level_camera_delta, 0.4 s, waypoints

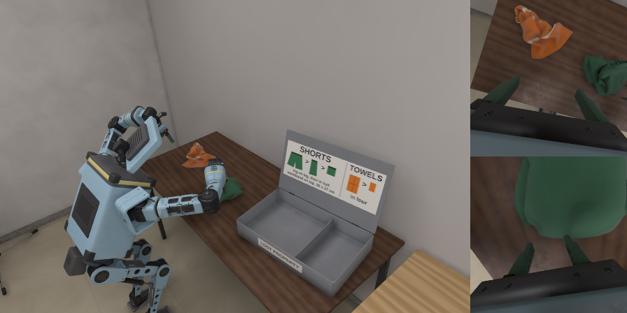R -203 1194 1505, 0 100 0, 80 0 59, 60. L -522 956 1807, 27 93 25, 67 0 -74, 110. Base. Camera 1267, -5 53 85, 100 9 0

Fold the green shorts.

R503543505 L500500500
